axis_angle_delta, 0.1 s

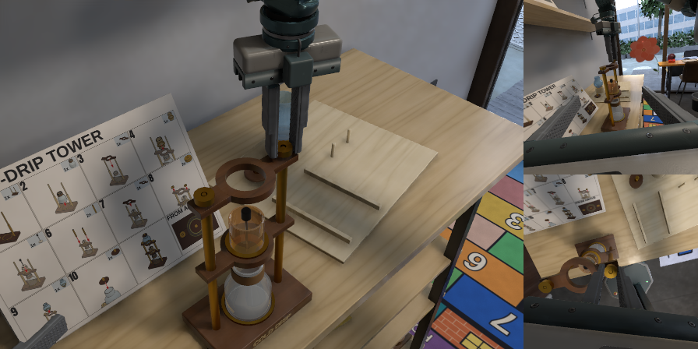R 531 -7 1140, 0 0 -100, -53 -85 0, 25. L 484 358 1112, 19 -98 -10, -98 -19 0, 128. Camera 189 480 1611, 46 -59 -67, -78 -62 1

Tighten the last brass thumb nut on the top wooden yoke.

right position: 0.0 0.1 -0.1; rotation: 0.00 0.00 -1.00 34.5; gripper: 0.0
left position: 0.0 0.0 0.0
